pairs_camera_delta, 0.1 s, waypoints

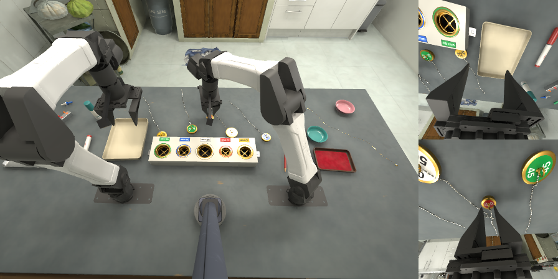R 5 -108 757, -2 32 95, -99 12 -6, 23. L -289 -57 600, 0 52 86, -100 -1 1, 75. Camera 629, 0 -51 -86

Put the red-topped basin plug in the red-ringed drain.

R: position x=-2 y=+2 z=+6 rotation rx=-0.4 ry=+0.0 rz=+0.2 grip=+1 | L: position x=+0 y=+0 z=+0 rotation rx=+0.1 ry=-0.1 rz=-0.2
